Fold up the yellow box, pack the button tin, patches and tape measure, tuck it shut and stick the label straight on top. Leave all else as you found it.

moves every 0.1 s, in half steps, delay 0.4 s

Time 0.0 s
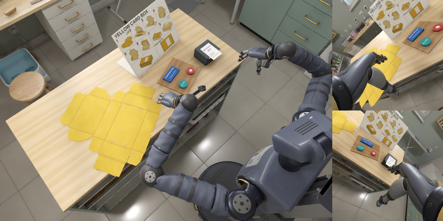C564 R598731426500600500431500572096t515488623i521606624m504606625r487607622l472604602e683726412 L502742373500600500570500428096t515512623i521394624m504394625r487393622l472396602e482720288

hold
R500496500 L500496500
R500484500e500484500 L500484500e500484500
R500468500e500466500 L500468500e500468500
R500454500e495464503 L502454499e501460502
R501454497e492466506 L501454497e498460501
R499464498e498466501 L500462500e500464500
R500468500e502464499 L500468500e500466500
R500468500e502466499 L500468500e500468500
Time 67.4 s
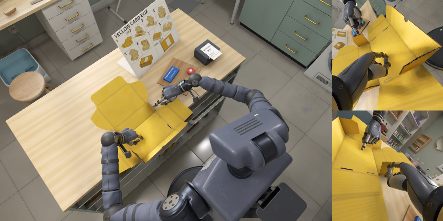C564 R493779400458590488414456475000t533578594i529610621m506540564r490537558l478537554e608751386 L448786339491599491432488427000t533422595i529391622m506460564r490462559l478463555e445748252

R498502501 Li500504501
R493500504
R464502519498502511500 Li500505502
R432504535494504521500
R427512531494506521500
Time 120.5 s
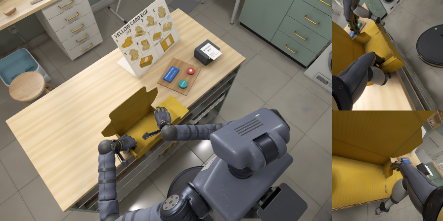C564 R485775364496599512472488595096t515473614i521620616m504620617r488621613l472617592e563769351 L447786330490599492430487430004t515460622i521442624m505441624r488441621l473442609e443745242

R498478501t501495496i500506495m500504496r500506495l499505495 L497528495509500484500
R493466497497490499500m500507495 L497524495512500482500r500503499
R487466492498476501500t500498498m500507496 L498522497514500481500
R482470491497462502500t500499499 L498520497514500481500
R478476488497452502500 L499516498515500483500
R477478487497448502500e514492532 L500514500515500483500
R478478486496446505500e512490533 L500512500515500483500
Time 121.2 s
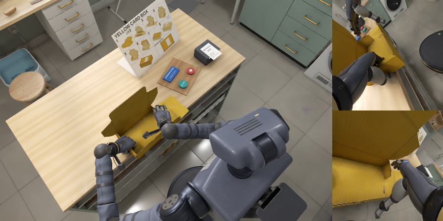C564 R484769362495599510464489593096t515468610i521626611m504625612r487627608l470622587e561767352 L447786330502600503429503430003t515459622i521441624m505441624r488440621l473441609e444746238

R478478486496446505500e511492531 L500508500517500482500i499520491m500510495
R478480486498452504500e507486539 L500506500515500483500
R487486492498470504500e505486533 L500506500509500489500t503472484i500522490
R496496498498490501500 L500504500504500495500
hold
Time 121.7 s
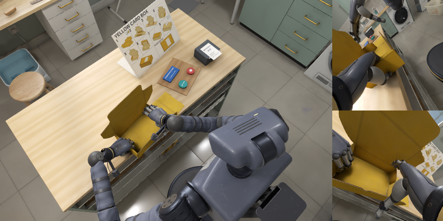C564 R478762358490599503425490565096t515467610i521626611m504626612r488627608l470622587e563765360 L446786330517597518430525433003t516456621i520439625m504440625r488441621l473441609e447748235

hold
hold
hold
R500502500
R502502499
R502502499
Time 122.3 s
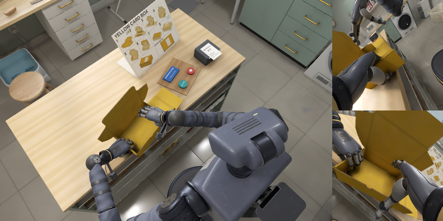C564 R476760357488599501417489555096t515467610i521626611m504626612r488627608l470622587e563764365 L446786330522595522432531434003t517457621i522438625m504440624r488441621l473442609e448749235

hold
Lt501472485i498523490
hold
Rt505503502i500501499
Rt533524509i502506496m500504500r500502499
Rt558555502i504511492m500512499r498507497l498500499
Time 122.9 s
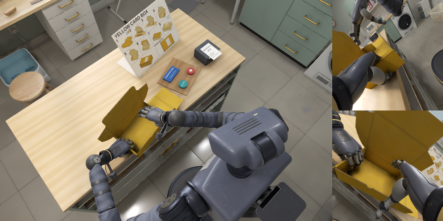C564 R477761356488599501417489555096t515467610i521626611m504626612r488627608l470622587e564764364 L446786330522595522432531434003t517457621i523439625m504440624r488441621l473442609e448749235

Rt558584483i505514489m500522494r497510496l494501499
Rt525596463m500519492r496513492l491503496
Rt485582460m500509494r497508495l492503496 Lt499471484i493523489
Rt474546478i501502498m500504497
Rt484516495i501500500m500501500
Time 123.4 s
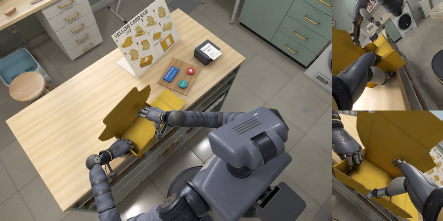C564 R477761357488599501417490555096t576521612i525638602m504642610r486634605l468621588e564764364 L446786330522595522432531434003t519457621i527439625m504440624r488441621l474441609e448749235

Rt492499507i501494506m500481514r500490508l499498502
Rt489490514i502481517m501424521r503445521l502479516 Lt497471484i492524489l500502499
Rt480484516i502475519m501394483r506404494l511435516
Rt473485512m501419446r506414452l517419481
Rt477491505i501492505r502457445l512443453 Li502523490m501510495l501500500
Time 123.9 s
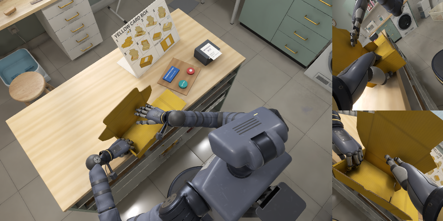C564 R477761357488599501417489555030t563599578i527641600m504647609r483640602l460623585e564764364 L446786330522595522432531434003t519458622i528440625m504441624r488441621l474441609e448749235

Rt486494500i500496502m500496476l508481460
Rt496494495i500493503m500500493r501500492l503499484
Rt502493498m500501494r500501494l501501495 Li493525488l499501500
R477502491496488501500t500497499r500501495l500502496e492486517 L502506499
R437508477490470499500t499498500r500500498l500500498e472462545
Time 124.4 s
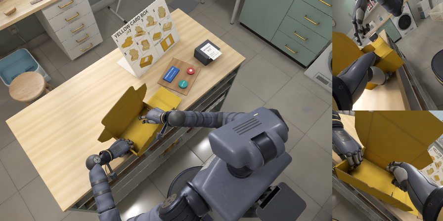C564 R477761357488599501417489555000t531586597i529616619m505539570r490537565l477536560e564764364 L446786330522595522432531434003t517457622i527440625m505440624r488441621l474440609e448749235

R411512470486458500500r500500499l500500499e455452544 Li500522490
R403512466483454499500r500500499e448460520
R419514468486462500500t500499500 Lt503472484i504521491
R447520475493478500500
R471526481497490502500
